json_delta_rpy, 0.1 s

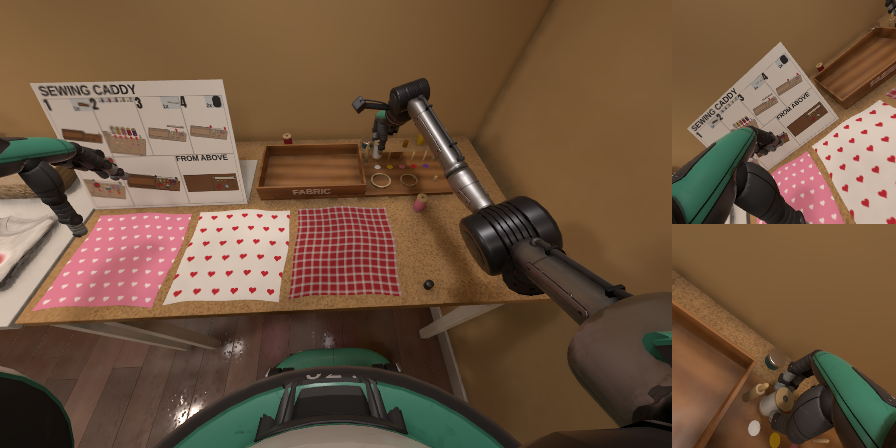R 708 -157 873, 0 0 -100, 100 1 0, 21, tips 15 26 124, 24 62 126, 7 62 125, -10 43 56, -22 42 51. L 380 371 1020, 0 1 -100, -100 0 0, 96, tips 15 12 123, 21 -106 124, 4 -106 125, -13 -107 122, -28 -104 102. Base. Camera 125 -3 1297, 57 -2 -82, -4 -100 0

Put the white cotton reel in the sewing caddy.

{"right": {"position": {"x": 0.0, "y": 0.2, "z": -2.3}, "grip": 0.07}}
